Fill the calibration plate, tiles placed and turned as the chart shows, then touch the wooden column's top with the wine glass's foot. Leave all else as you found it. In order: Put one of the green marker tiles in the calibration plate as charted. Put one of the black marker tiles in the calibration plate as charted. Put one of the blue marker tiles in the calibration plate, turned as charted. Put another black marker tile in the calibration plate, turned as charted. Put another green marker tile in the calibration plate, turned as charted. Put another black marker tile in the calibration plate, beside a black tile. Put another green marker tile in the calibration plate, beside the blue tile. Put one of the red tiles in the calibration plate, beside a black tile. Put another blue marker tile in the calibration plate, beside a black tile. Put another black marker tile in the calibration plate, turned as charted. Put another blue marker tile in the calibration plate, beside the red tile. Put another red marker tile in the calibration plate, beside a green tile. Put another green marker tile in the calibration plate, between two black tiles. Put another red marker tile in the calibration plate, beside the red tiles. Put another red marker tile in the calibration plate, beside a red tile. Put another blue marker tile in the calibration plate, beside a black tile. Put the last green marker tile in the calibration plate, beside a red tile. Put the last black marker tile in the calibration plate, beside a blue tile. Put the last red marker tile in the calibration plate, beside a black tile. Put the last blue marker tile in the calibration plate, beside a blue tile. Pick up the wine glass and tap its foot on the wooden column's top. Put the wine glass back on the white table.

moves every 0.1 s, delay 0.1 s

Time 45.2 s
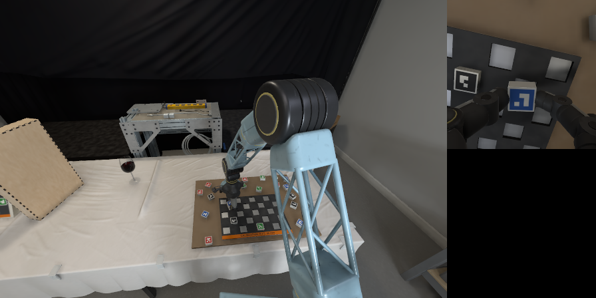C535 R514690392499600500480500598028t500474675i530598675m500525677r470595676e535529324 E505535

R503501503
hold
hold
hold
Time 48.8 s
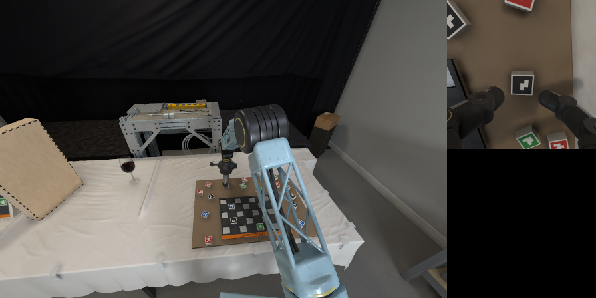C535 R509692434500600499514501599042t500466676i530623659m500532678r470624657e527550346 E505535

Ri500502498
hold
R500500500
hold
R500504500
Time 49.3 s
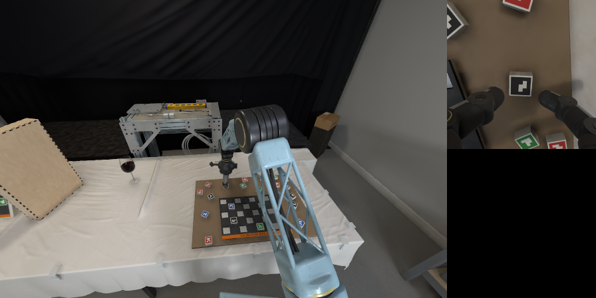C535 R509692434500600500514500599042t500466676i530625657m500532678r470623658e527550345 E505535

R500512499r500502498
R499518499500499500500
R499519499
R500515499t500504500m500496500r500502498
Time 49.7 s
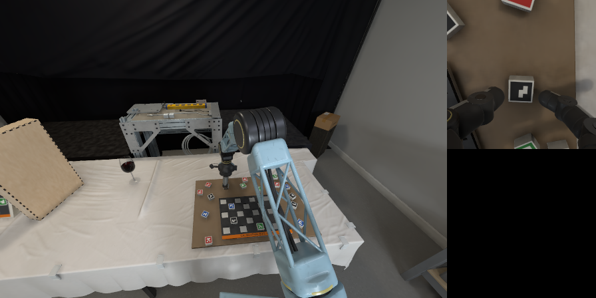C535 R508696434500600500513500599042t500466676i530625657m500532678r470623659e526552347 E505535

R501510500t500505500m500494500r500502498
R501504500t500505500m500494500
Rt500505500m500494500
Rt500505500m500494500
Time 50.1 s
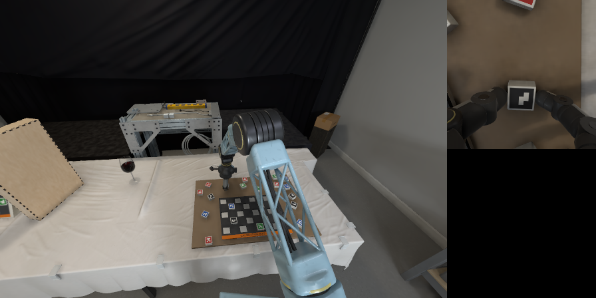C535 R508700433500600500513500599032t500471676i530625657m500526679r470622659e526554349 E505535

R500500500t500503499i500499501m500493498r500502498
Rt500509497i500493506m500484494r500499501
Rt500516494m500475489r500495504
Rt500517494i500492506m500474489r500492506
R500498500t500518494i500492506m500474490r500491507
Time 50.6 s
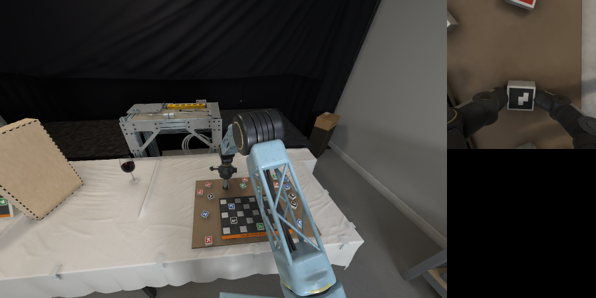C535 R508700433500600500513500599028t500472676i530620661m500524678r470620661e526554349 E505535

R500490500i500492506r500492506
R501481498500501500500i500492505r500492505
R507474491500509500500i500492505m500473489r500495503
R514474482500519500500i500492505r500496502
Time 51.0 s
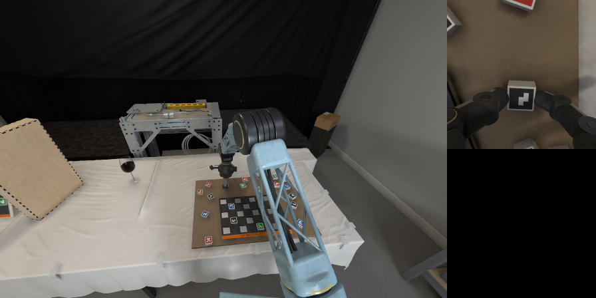C535 R509695433500600500514500599028t500473676i530609669m500524678r470608670e526550346 E505535

R523481471500530500500i500492505r500494503e498474474
R529490463500537500500i500492505r500494503e497475473
R532497459499541500500i500494503r500494503e500477475
R532499458499542501500r500494503e505478478
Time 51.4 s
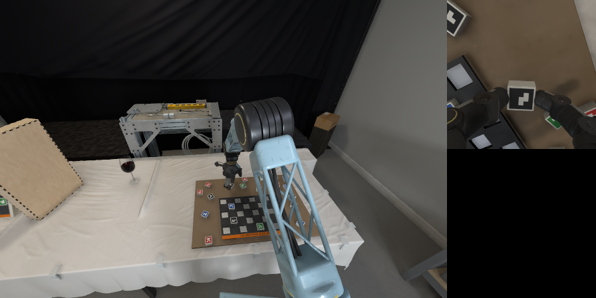C535 R516689423500600501548499588028t500473676i530601674m500524678r470602673e526542338 E505535

R533499458499542500500e509479479
R532500459500541500500i500498501r500496502e514480480
R529502463500537500500e512484483
R525504468499533500500e506489486
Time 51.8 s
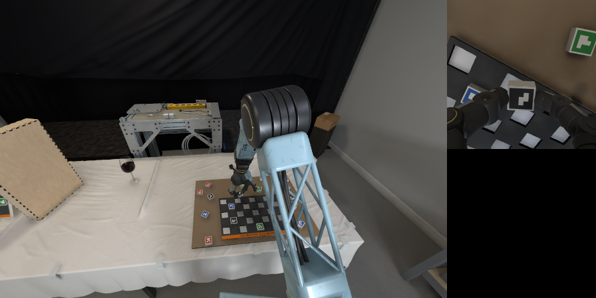C535 R529689406499600501589500546028t500473676i530597676m500524678r470597676e530534329 E505535

R519504476499525500500e500494491
R513503482499518499500e498496494
R508502491500509499500e498498497
hold
